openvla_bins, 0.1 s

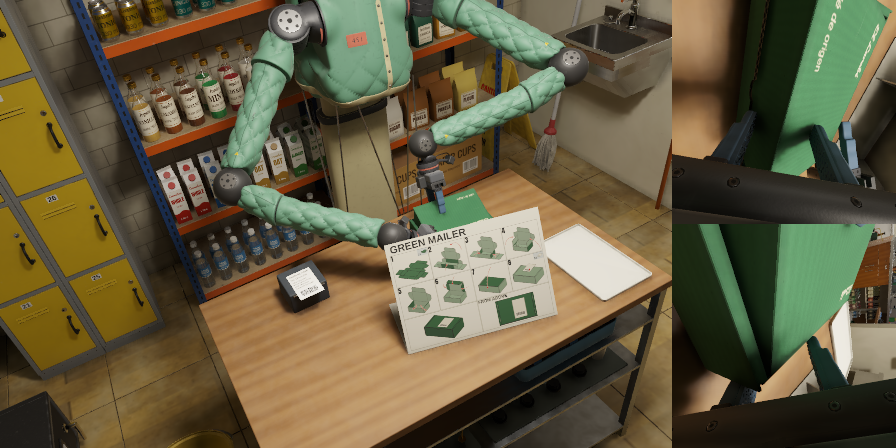R 336 76 1772, 85 18 49, 41 -82 -41, 49. L 322 -52 1846, 26 93 24, 22 19 -96, 60. Base. Camera 2058, -15 -77 -62

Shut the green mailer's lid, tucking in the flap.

128 128 128 128 128 128 114 128 129 130 139 124 130 131 128 128 128
